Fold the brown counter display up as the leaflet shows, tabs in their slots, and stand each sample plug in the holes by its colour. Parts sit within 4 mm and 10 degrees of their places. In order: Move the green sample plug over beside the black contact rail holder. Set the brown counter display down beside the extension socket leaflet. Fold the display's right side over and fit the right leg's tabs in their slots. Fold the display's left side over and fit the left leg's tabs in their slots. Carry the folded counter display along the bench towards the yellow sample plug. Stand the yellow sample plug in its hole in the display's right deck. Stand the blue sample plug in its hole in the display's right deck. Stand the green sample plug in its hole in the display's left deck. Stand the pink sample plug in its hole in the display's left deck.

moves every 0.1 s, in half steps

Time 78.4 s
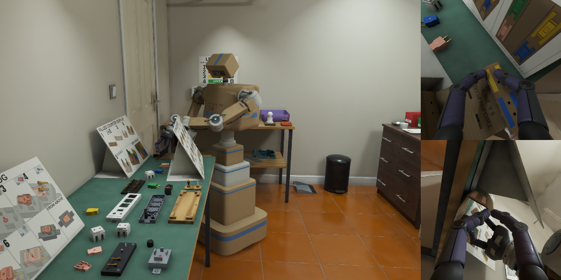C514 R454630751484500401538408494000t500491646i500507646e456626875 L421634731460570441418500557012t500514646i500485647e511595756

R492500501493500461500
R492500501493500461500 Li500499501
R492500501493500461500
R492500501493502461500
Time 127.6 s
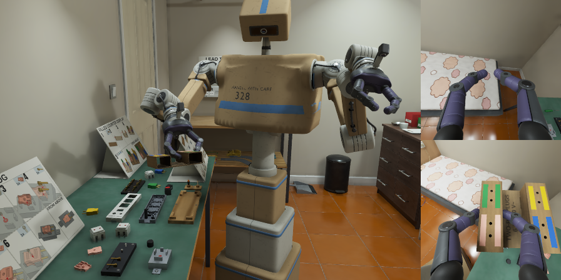C514 R482566470533555423408500461036t500474646i500526646e467554569 L591523418482544412403478509011t500514646i500486646e616557495

R411556525
R412556531500502500500
R413554536
R414554542502502501500
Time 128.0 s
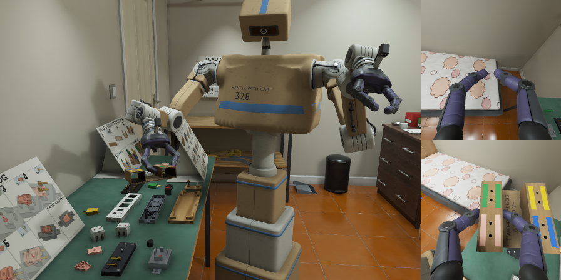C514 R464578476532555423408500462036t500474646i500526646e459557577 L591523418482544412403478509011t500514646i500486646e616557495

R417552544502504501500
R421548549
R421548556502504501500
R424544562502504501500
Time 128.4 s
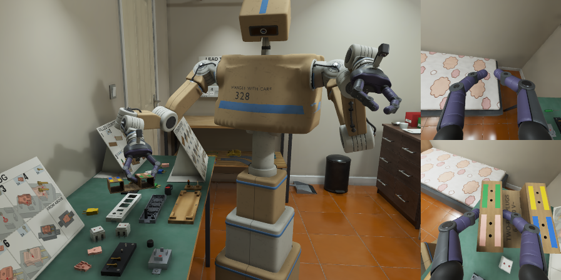C514 R447589486530556423407500464036t500474646i500526646e452558585 L591523418482544412403478509011t500514646i500486646e616557495

R427544568503504500500
R432542572504506501500
R434538576504506501500
R436536580503506502500
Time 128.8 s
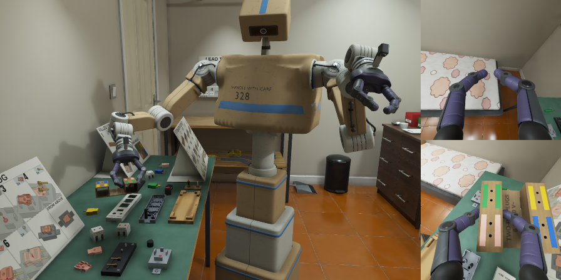C514 R432598501527558423405501468036t500474646i500526646e447559595 L591523418482544412403478509011t500514646i500486646e616557495

R441532583503506502500
R445532588504506501500
R445528591504506501500
R449526592504506501500e479490561
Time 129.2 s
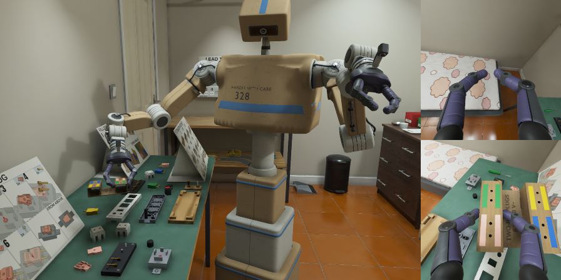C514 R420605519523560424404501472036t500474646i500526646e442559607 L591523418482544412403478509011t500514646i500486646e616557495

R451524593504508501500
R453524594504508501500
R453524594504508501500
R454526592504508501500
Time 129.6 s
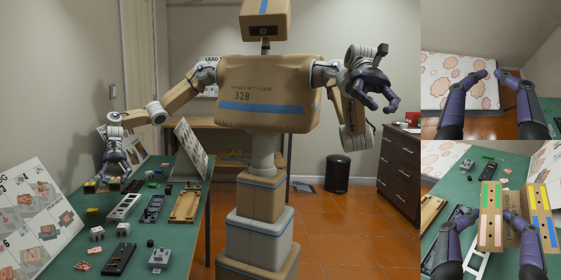C514 R409611538519563424403502477036t500474646i500526646e439558620 L591523418482544412403478509011t500514646i500486646e616557495

R452528591504508501500
R452528591504508501500
R455528588506508502500e475462524
R457530585506508502500
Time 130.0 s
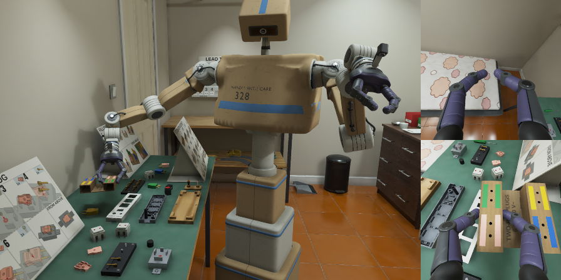C514 R399618557514565426401502483036t500474646i500526646e435552626 L591523418482544412403478509011t500514646i500486646e616557495

R460530580506510502500
R462534574506512502500
R458544576510516503500
R465554566512518504500
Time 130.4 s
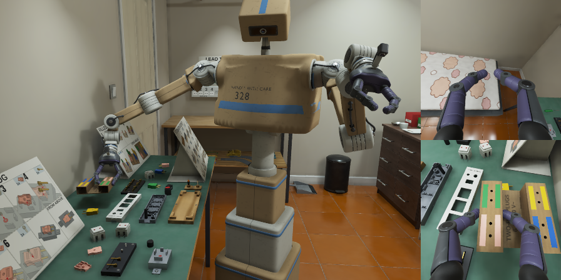C514 R389627573506569428400501493036t500474646i500526646e431546624 L591523418482544412403478509011t500514646i500486646e616557495

R479564547512520504500
R487564528510518503500
R496552512506512502500i500489498
R503534502t500504499i500495499
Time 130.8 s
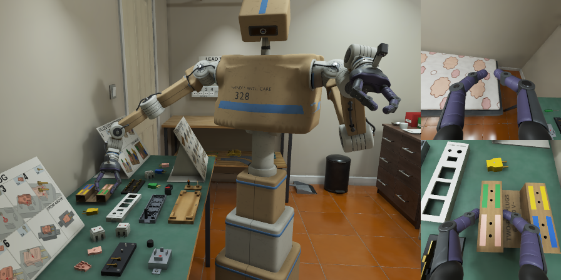C514 R386639578498573431400500503036t500474646i500527646e434551622 L591523418482544412403478509011t500514646i500486646e616557495

R506516499t500499500i500501500
Rt500497500i500502500
R504496501t500495500i500504500
R502482504t500493500i500506500
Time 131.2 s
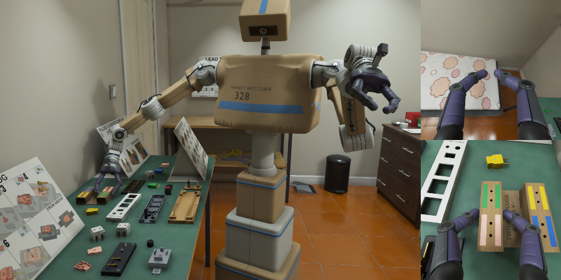C514 R386640578498573432400500503043t500470646i500530647e435552622 L591523418482544412403478509011t500514646i500486646e616557495

R501462508i500505500
R503450510t500497500
R505448506
R509458504e490480500
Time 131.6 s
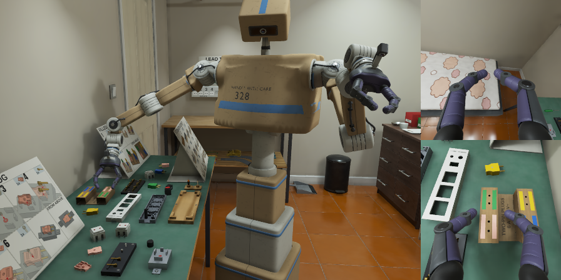C514 R385631579497573432400499504051t500466646i500533647e432548623 L591523418482544412403478509011t500514646i500486646e616557495

hold
R509490501
hold
hold
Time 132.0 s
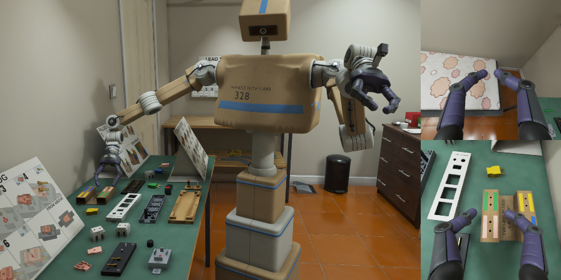C514 R386630580498573432400500503051t500466646i500534647e432546624 L591523418482544412403478509011t500514646i500486646e616557495

hold
hold
R503492492505492506500t500501500i500499500e498498499
R503488485511484513500t500504500i500494499e496494495
R505486479512478514500i500496500e498496496
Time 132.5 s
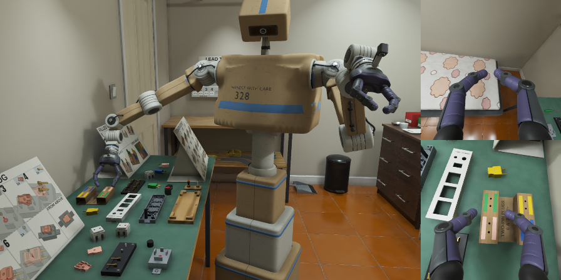C514 R386630578498575434400496498049t500467646i500532646e431546623 L591523418482544412403478509011t500514646i500486646e616557495

R509486480512478514500i500496500e504514508
R506486482514478515500t500501500i500500501e513524519
R509486484516474516500
R505484479516472519500i500501500
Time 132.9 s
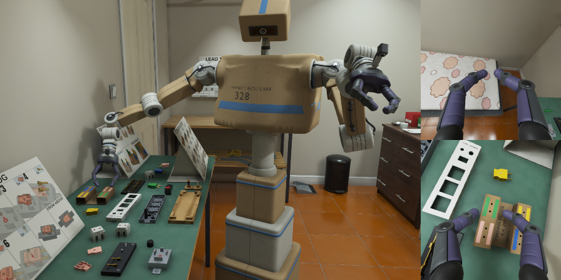C514 R386628574500581442403486480044t500469646i500530647e433549626 L591523418482544412403478509011t500514646i500486646e616557495

R507486473518472520500
R507488473517472522500
R506488475517472522500
R506488475518470520500
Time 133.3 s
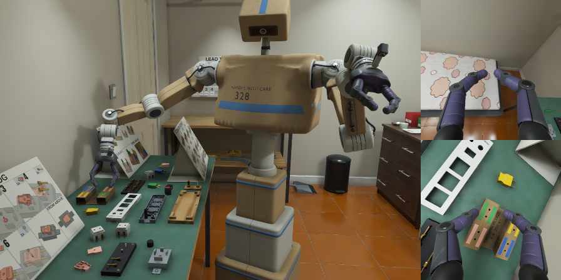C514 R387626569499588452412476459044t500469646i500530647e434550625 L591523418482544412403478509011t500514646i500486646e616557495

R506490475518470520500
R505492472518472520500
R506492475518472520500
R506492475518472520500
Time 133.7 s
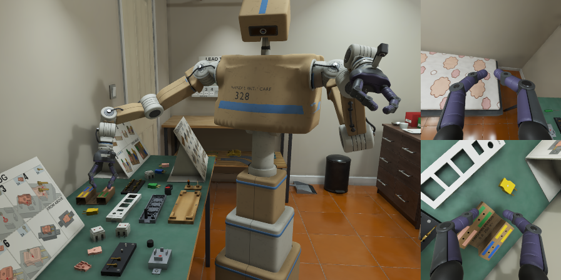C514 R387625564495593464427472438044t500469646i500530647e434550620 L591523418482544412403478509011t500514646i500486646e616557495

R506494475517470522500
R507496473517470522500
R506496475518472520500
R506496475518472520500
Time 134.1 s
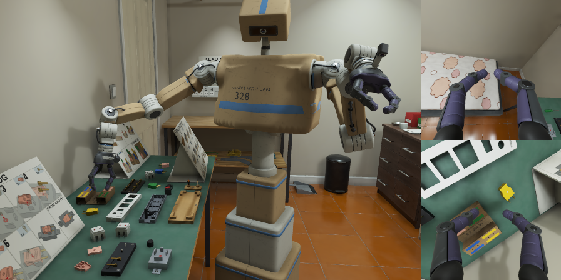C514 R387625558487596474446471421044t500469646i500530647e434549615 L591523418482544412403478509011t500514646i500486646e616557495

R507498476518472520500
R506500475518470520500
R506500475518470520500
R506500475517472522500
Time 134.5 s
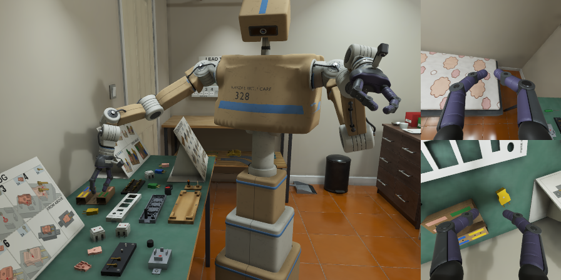C514 R388626553478596482468476408044t500469646i500530647e435550610 L591523418482544412403478509011t500514646i500486646e616557495

R506502477517472522500
R506504477518472520500
R505504476518472520500
R506506475517470522500
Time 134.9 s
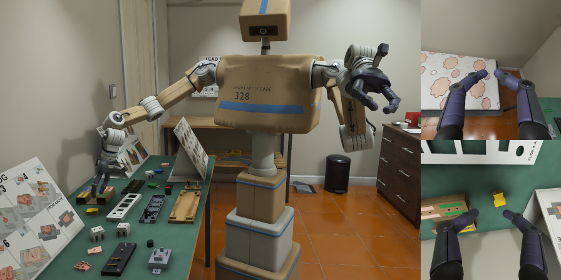C514 R388627548467594489491485402044t500469646i500530647e436550605 L591523418482544412403478509011t500514646i500486646e616557495

R507506476517470522500
R505506479516472519500
R506506482514476518500
R505504486510482514500
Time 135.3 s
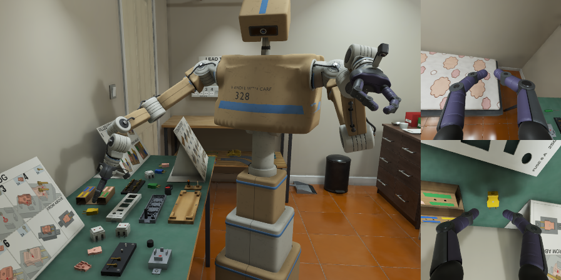C514 R388629543457590492512497401044t500469646i500530647e438551602 L591523418482544412403478509011t500514646i500486646e616557495

R505502493506490509500
hold
hold
hold
hold
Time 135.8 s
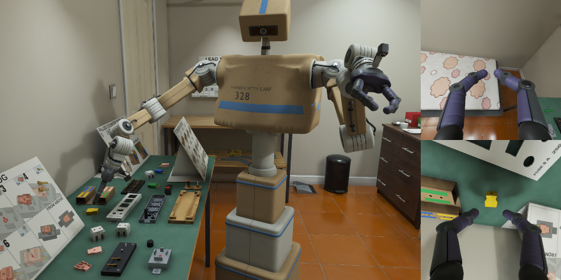C514 R389630542454588492517500401044t500469646i500530647e438552601 L591523418482544412403478509011t500514646i500486646e616557495

hold
R504496501
hold
hold
R502500501
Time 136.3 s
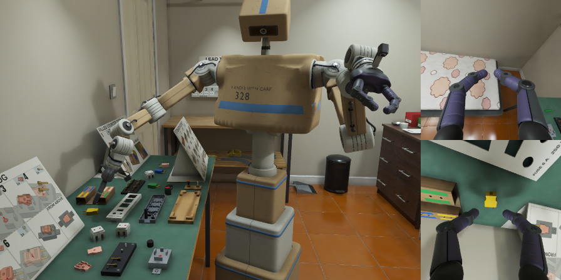C514 R389630542454588492517500401044t500469646i500530647e438552601 L591523418482544412403478509011t500514646i500486646e616557495

R493516500
R484532498500502500500
R481538499
R482534497
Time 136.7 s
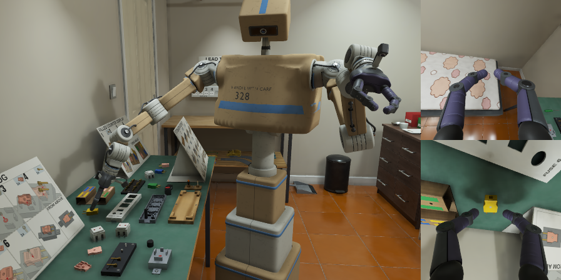C514 R385637541454588493516500401044t500469646i500530647e441552596 L591523418482544412403478509011t500514646i500486646e616557495

R484530498
R487524501t500505500i500494500
R493514503t500512500i500488500
Rt500506500i500495500
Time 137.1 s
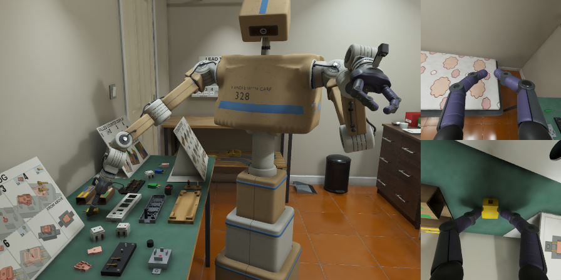C514 R382642540454588493516500401030t500477646i500523647e446551586 L591523418482544412403478509011t500514646i500486646e616557495

Rt500506499i500491498
R505496503t500512496i500480493
Rt500520492i500470487
R503492502t500521491i500471486
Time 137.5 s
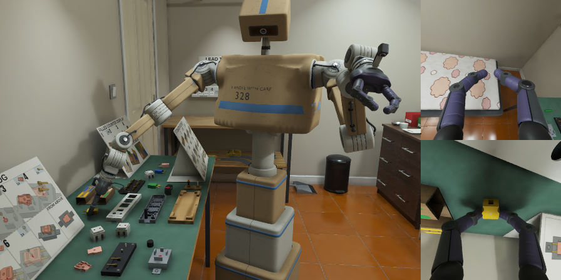C514 R382642540454588493516500401025t500479645i500520646e446551586 L591523418482544412403478509011t500514646i500486646e616557495

R500476507505492503500t500522491i500470487
R498460513511484505500
R498460523516476509500
R494468525519472511500i500470486
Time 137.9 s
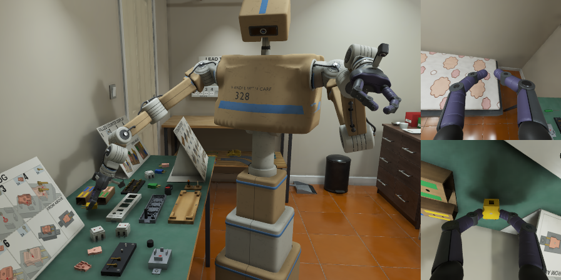C514 R381636543450586494528509404025t500479645i500521646e441551593 L591523418482544412403478509011t500514646i500486646e616557495

R490472527522470511500
R489472529522468511500
R486472534522468511500
R484472540524468512500
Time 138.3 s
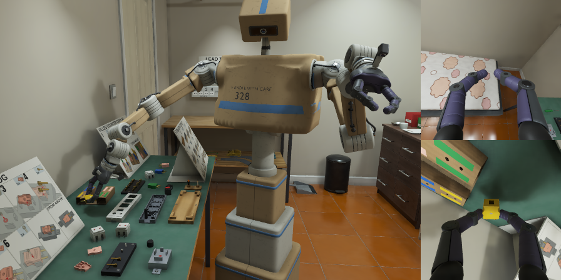C514 R378631549444583495547527416025t500479645i500521646e436548601 L591523418482544412403478509011t500514646i500486646e616557495

R482472539522470511500
R480470542525470510500
R480472542525472510500
R479472544525472510500
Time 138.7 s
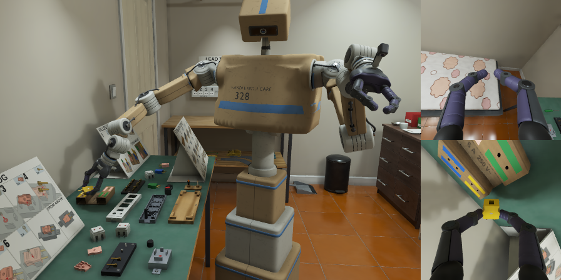C514 R373626558439579497561544434025t500479645i500521646e432544609 L591523418482544412403478509011t500514646i500486646e616557495

R480474545525472510500
R481474543526472509500
R481476540526472509500
R479478539527472510500
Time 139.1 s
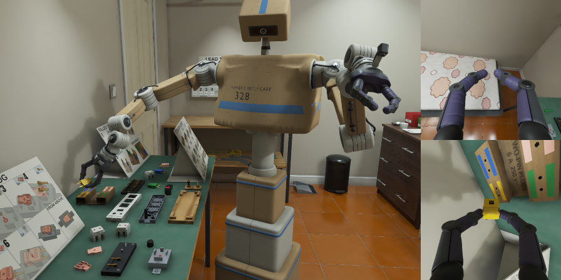C514 R369621566434575498569559457025t500479645i500521646e429540616 L591523418482544412403478509011t500514646i500486646e616557495

R482480536526474511500
R484480536527474510500
R487482532526474509500
R486484530527474510500
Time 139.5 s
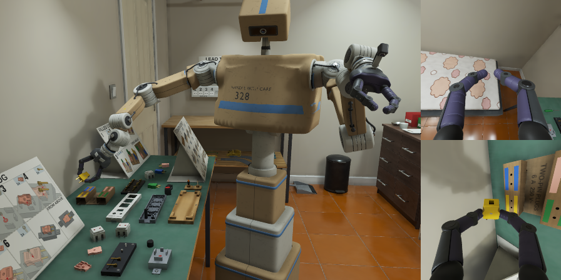C514 R365618573430571499570569483025t500479645i500521646e427536621 L591523418482544412403478509011t500514646i500486646e616557495

R487486528529474508500
R490488525529474508500
R492488521529474508500
R494490518529474508500
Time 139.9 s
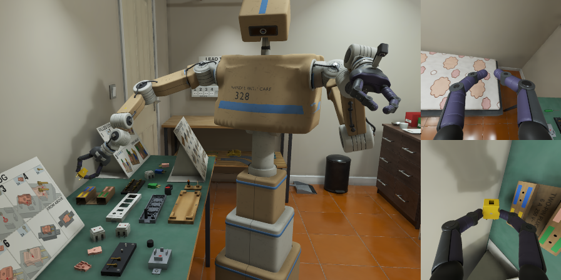C514 R362616578426567500566574512025t500479645i500521646e427534623 L591523418482544412403478509011t500514646i500486646e616557495

R495492514530474509500
R497494510530476509500
R500496507531476508500
R501498506531476508500
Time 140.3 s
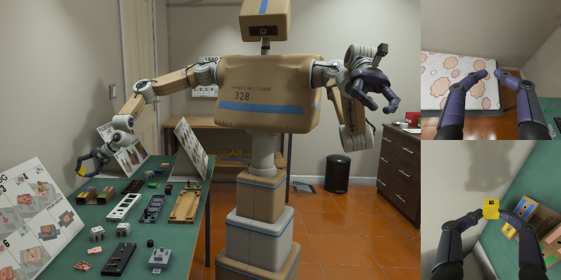C514 R361616580422562501558572540025t500479645i500521646e426533624 L591523418482544412403478509011t500514646i500486646e616557495

R502500501531478508500
R504502498530478506500
R506504495530478506500
R507506493533478506500
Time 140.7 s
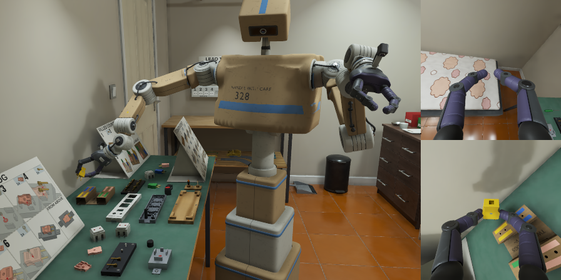C514 R361617579419558501546562563025t500479645i500521646e426533621 L591523418482544412403478509011t500514646i500486646e616557495

R510506490533478506500
R509508487533478506500
R509510487533478506500e506508460
R510510485533480506500
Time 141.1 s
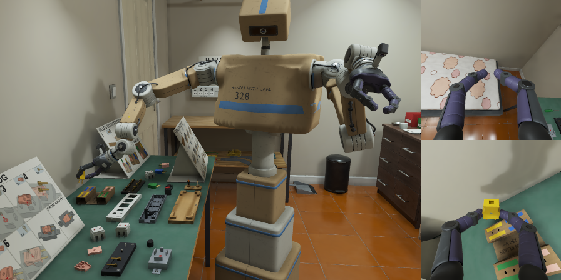C514 R362620576416555502532546583025t500479645i500521646e427535615 L591523418482544412403478509011t500514646i500486646e616557495

R512510484533480506500
R514514483533480506500
R513514485533480506500
R513516485535480506500
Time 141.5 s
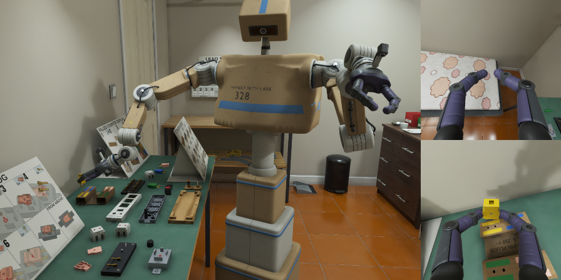C514 R364623573414551502519529594025t500479645i500521646e429538607 L591523418482544412403478509011t500514646i500486646e616557495

R510516485535482506500
R509516487534482504500
R509512491529484504500
R507510493523488502500
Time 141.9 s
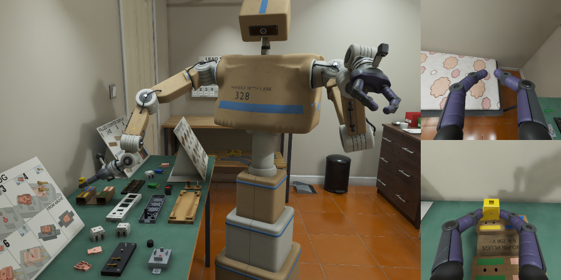C514 R366627570412547502505503600025t500479645i500521646e433542600 L591523418482544412403478509011t500514646i500486646e616557495

R505504496513494502500
hold
hold
hold
R502502501497498498500
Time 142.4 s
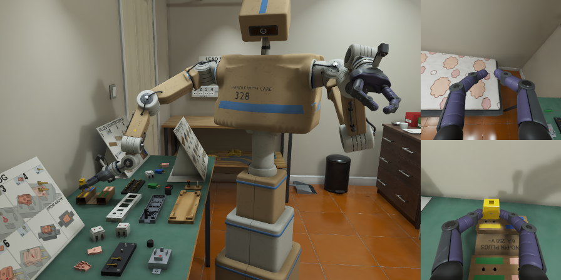C514 R366628570412547503503500600025t500479645i500521646e434543598 L591523418482544412403478509011t500514646i500486646e616557495

R500508500496498495500
R500508500
R501506498
R503502502
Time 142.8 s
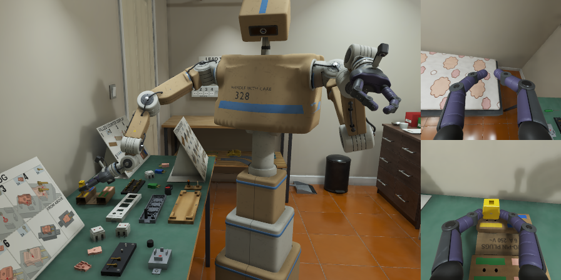C514 R366630569413549501502501600025t500479645i500521646e435544598 L591523418482544412403478509011t500514646i500486646e616557495

R503500507
R502500504
R502500501
R503502500
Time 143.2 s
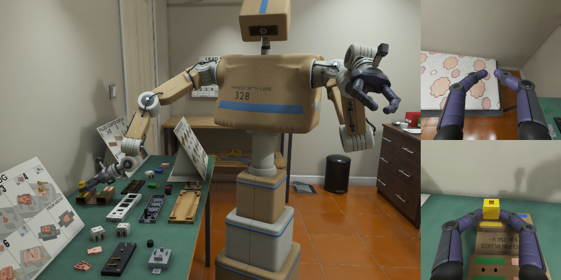C514 R366631570413549501502501600025t500480645i500521646e435545598 L591523418482544412403478509011t500514646i500486646e616557495

R503502500
hold
hold
hold
R502506504
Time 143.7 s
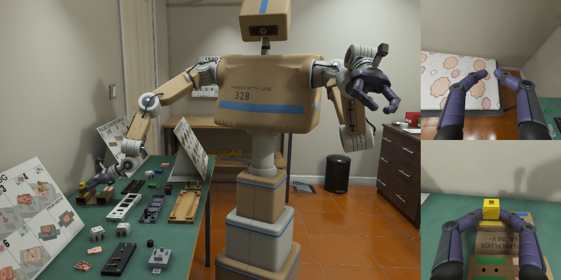C514 R366632569413549501502501600025t500480645i500521646e436545598 L591523418482544412403478509011t500514646i500486646e616557495

R502514504
R503514502
R503506500t500515494i500476490
Rt500505499i500492498
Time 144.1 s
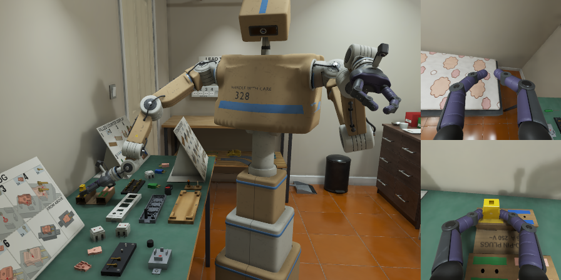C514 R366634569413549501502501600025t500479645i500521646e438549597 L591523418482544412403478509011t500514646i500486646e616557495

R503496502t500499500i500501500
Rt500497500i500503500
R503496502t500496500i500504500
R513488502
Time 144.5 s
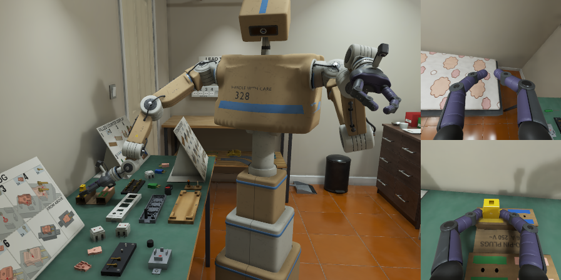C514 R366635570413549501502501600031t500476646i500524646e438548597 L591523418482544412403478509011t500514646i500486646e616557495

R528480503
R545468502500502503500t500498500
R557460506501502506500i500501500
R568466522500504493500i500501500
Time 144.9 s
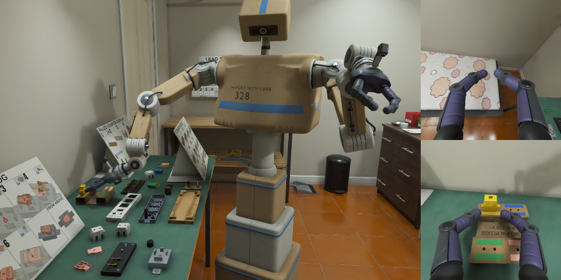C514 R374629570412548502503501600036t500473646i500526646e434544600 L591523418482544412403478509011t500514646i500486646e616557495

R573478539496508478500t500496500i500504500
R574486555494508467500
R574490565494508464500
R574494575494508464500
